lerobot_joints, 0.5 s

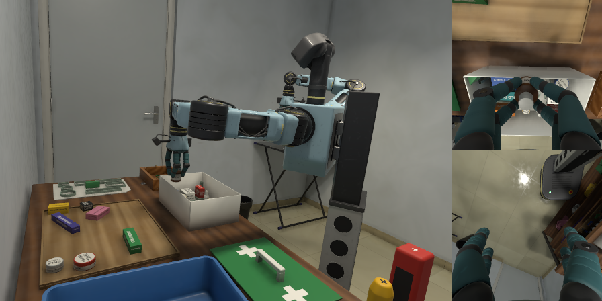R joints 44 133 -22 127 -48 94 104, 263 -394 328, 0 0 -100, 0 100 0, 112, tips 19 -66 131, 19 66 131, -19 66 131, -19 -66 131. L joints 98 66 -96 112 -87 91 16, 440 279 158, 0 1 -100, 87 -50 -1, 11, tips 20 12 130, 19 -15 130, -19 -13 131, -19 12 130. Torso joints 652. Base. Camera -146 1064 439, 44 -88 -19, -88 -47 8
{"right_j1.pos": 44.4, "right_j2.pos": 132.9, "right_j3.pos": -21.7, "right_j4.pos": 126.6, "right_j5.pos": -48.4, "right_j6.pos": 94.5, "right_j7.pos": 103.5, "right_grip.pos": 100, "right_thumb_x.pos": 18.6, "right_thumb_y.pos": -65.8, "right_thumb_z.pos": 131.2, "right_index_x.pos": 18.6, "right_index_y.pos": 65.7, "right_index_z.pos": 131.2, "right_middle_x.pos": -18.6, "right_middle_y.pos": 65.7, "right_middle_z.pos": 131.2, "right_ring_x.pos": -18.6, "right_ring_y.pos": -65.7, "right_ring_z.pos": 131.2, "left_j1.pos": 97.9, "left_j2.pos": 65.8, "left_j3.pos": -95.7, "left_j4.pos": 111.8, "left_j5.pos": -86.9, "left_j6.pos": 90.8, "left_j7.pos": 16.1, "left_grip.pos": 10, "left_thumb_x.pos": 19.5, "left_thumb_y.pos": 12.3, "left_thumb_z.pos": 129.7, "left_index_x.pos": 18.6, "left_index_y.pos": -14.9, "left_index_z.pos": 130.2, "left_middle_x.pos": -18.6, "left_middle_y.pos": -13.2, "left_middle_z.pos": 130.6, "left_ring_x.pos": -18.6, "left_ring_y.pos": 11.9, "left_ring_z.pos": 130.2, "t1.pos": 652.2, "forward.pos": 0.0, "left.pos": 0.0, "turn_left.pos": 0.0}

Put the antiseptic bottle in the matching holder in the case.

{"right_j1.pos": 44.7, "right_j2.pos": 132.9, "right_j3.pos": -22.1, "right_j4.pos": 126.9, "right_j5.pos": -48.5, "right_j6.pos": 94.3, "right_j7.pos": 103.5, "right_grip.pos": 100, "right_thumb_x.pos": 18.6, "right_thumb_y.pos": -65.8, "right_thumb_z.pos": 131.2, "right_index_x.pos": 18.6, "right_index_y.pos": 65.7, "right_index_z.pos": 131.2, "right_middle_x.pos": -18.6, "right_middle_y.pos": 65.7, "right_middle_z.pos": 131.2, "right_ring_x.pos": -18.6, "right_ring_y.pos": -65.7, "right_ring_z.pos": 131.2, "left_j1.pos": 90.7, "left_j2.pos": 52.1, "left_j3.pos": -99.7, "left_j4.pos": 115.3, "left_j5.pos": -93.6, "left_j6.pos": 81.5, "left_j7.pos": 33.3, "left_grip.pos": 0, "left_thumb_x.pos": 18.5, "left_thumb_y.pos": -0.5, "left_thumb_z.pos": 124.5, "left_index_x.pos": 18.6, "left_index_y.pos": 6.9, "left_index_z.pos": 119.5, "left_middle_x.pos": -18.6, "left_middle_y.pos": 10.3, "left_middle_z.pos": 118.5, "left_ring_x.pos": -18.6, "left_ring_y.pos": -9.8, "left_ring_z.pos": 119.4, "t1.pos": 653.9, "forward.pos": 0.0, "left.pos": 0.0, "turn_left.pos": 0.0}
